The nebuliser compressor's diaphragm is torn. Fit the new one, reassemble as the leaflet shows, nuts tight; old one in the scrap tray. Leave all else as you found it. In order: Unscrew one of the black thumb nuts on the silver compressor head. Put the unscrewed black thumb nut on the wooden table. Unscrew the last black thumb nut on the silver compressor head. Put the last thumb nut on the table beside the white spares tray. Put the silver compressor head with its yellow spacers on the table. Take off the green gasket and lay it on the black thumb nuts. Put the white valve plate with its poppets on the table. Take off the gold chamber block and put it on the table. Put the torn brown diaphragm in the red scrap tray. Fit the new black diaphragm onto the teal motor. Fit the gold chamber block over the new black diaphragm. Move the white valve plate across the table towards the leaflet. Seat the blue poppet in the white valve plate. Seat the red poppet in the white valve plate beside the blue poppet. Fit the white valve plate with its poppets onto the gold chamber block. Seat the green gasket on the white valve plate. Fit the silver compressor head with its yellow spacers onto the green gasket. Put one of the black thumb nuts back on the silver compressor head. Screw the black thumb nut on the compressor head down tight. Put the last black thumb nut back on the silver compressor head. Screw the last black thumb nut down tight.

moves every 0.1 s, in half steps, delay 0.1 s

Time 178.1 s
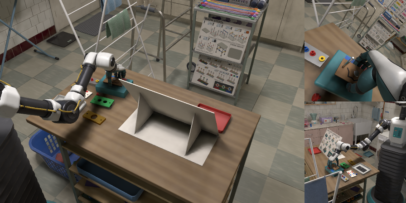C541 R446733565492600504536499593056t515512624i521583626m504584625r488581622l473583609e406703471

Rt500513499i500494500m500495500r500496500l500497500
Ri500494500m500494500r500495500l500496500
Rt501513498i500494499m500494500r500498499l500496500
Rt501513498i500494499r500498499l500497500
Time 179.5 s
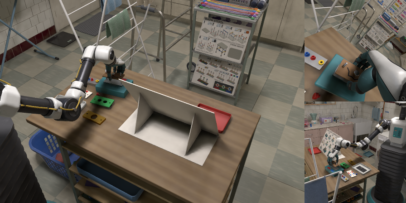C541 R446722565492600503536500593046t515517624i521578625m504578625r488579621l473575609e408701472

R498440498
R496442496
R493446492500502500500
R484460477500504498500
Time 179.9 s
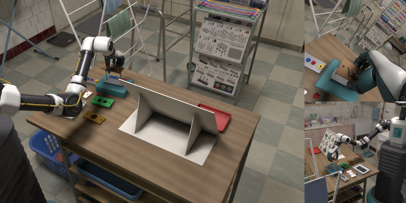C541 R446711565492600503536500593046t516517624i521578625m504578625r488578621l473575609e409697475

R473478460500508498500
R459498439498512498500
R452510426498516498500
R447516418496518496500
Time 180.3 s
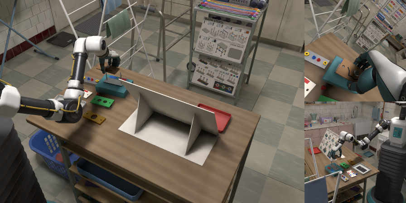C541 R440709556494600503542500591046t516517624i521578625m504578625r488578621l473575609e410701470

R445518418496518496500
R443520418496518498500
R443520418498518498500
R443520418498518496500
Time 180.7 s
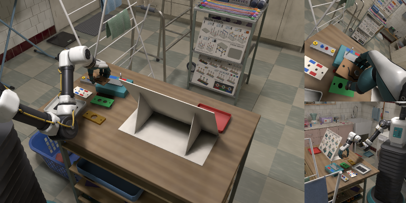C541 R430713539496600502554500584046t516517624i521578625m504578625r488578621l473575609e406711456

R445518418496518496500
R446518420496518498500
R446518422496516498500
R455516435496514498500
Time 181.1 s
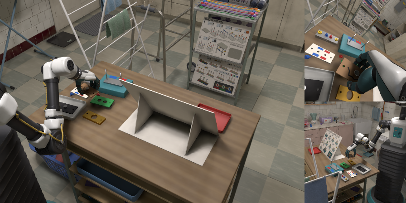C541 R419717523499600502564500577046t516517624i521578625m504578625r488578621l473575609e396720445

R466510451496510498500
R482506473498506498500t499513498
hold
R498498500
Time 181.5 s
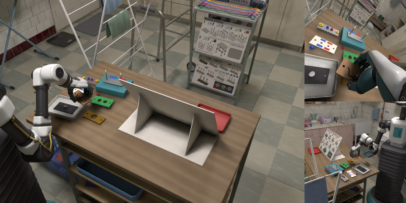C541 R413719514500600500569500572046t516517624i521578625m504578625r488578621l473575609e384725440

hold
R496496500
hold
B499499501
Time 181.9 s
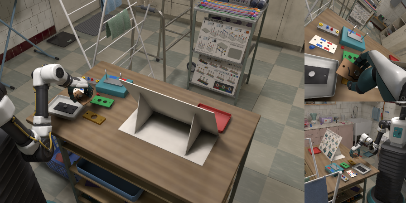C541 R413719514500600500569500573046t515517624i521578625m504578625r488579621l473575609e383725440

B497498502
B495496503
B494495503
B492494504
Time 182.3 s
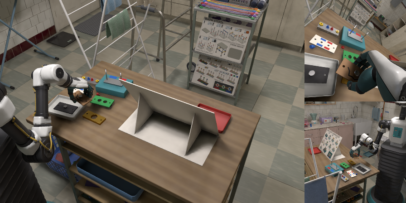C541 R414719514500600500568500573046t515517624i521578625m504578625r488579621l473575609e384725439

B491493505
B489492507
B488491508
B486490508
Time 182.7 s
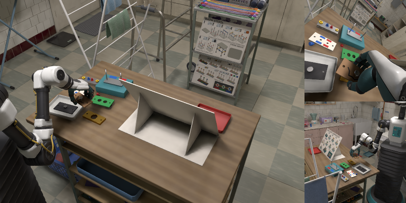C541 R415719510500600500567500574046t515517624i521578625m504578625r488579621l473575609e386725436

B485489508
B484487510
B482486511
B480485511
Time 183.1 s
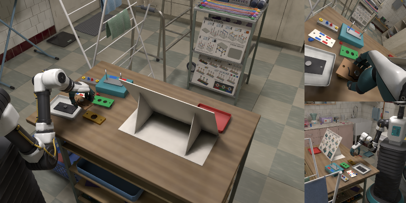C541 R416719506500600500565500576046t515517624i521578625m504578625r488579621l473575609e390725430

B479484512
B478483513
B477482514
B476481515
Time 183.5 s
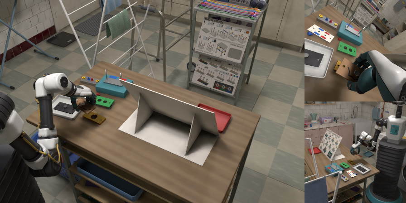C541 R419719499500600500562500579046t515517624i521578625m504578625r488579621l473575609e396725423

B474480515
B473479516
B472478517
B471478517
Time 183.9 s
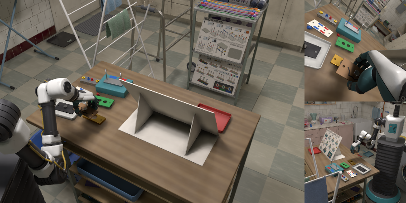C541 R423719491500600500558500581046t515517624i521578625m504578625r488579621l473575609e403725414

B469476518
B468475519
B467475520
B466474520
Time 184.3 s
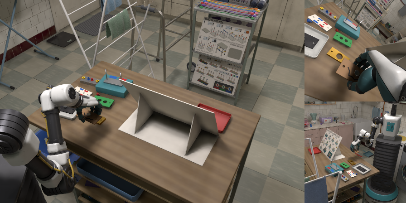C541 R428719482500600500553500585046t515517624i521578625m504578625r488579621l473575609e412725404

B465473521
B465472521
B464471521
R498498500 B463471522
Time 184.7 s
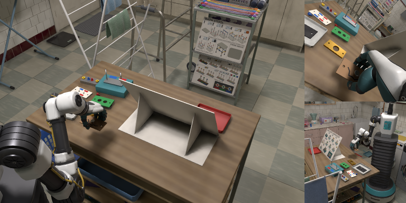C541 R435719471500600500548500588046t515517624i521578625m504578625r488579621l473575609e423725393

B462470523
B461470523
B460469524
B460468524
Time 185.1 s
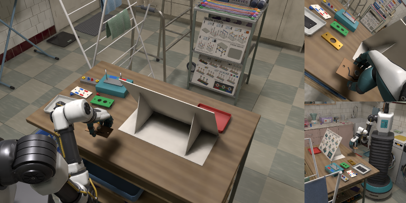C541 R442719461500600500542500591046t515517624i521578625m504578625r488579621l473575609e436725382

B460468524
B459468525
Rt501513499i499493500m500496499 B459467525
B457466525
